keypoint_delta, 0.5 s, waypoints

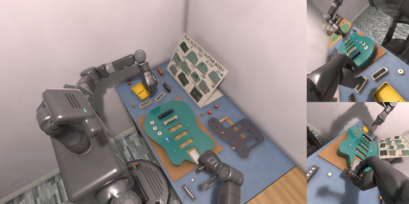R 172 977 235, 1 100 1, -47 0 88, 13, tips 16 32 124, 23 60 125, 7 60 125, -10 40 59, -21 40 54. L -108 931 694, 0 100 0, -43 0 90, 6, tips 15 -32 125, 15 -62 126, 6 -43 74, -10 -40 66, -21 -39 59. Base. Camera 1890, -7 84 54, 100 9 0

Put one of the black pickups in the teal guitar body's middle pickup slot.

R428478617507500519518500496t500511497i499495498m500494498r499502497l500501499 L500501501t500500500i500500500m500500500r500500500l500500500 B500500500
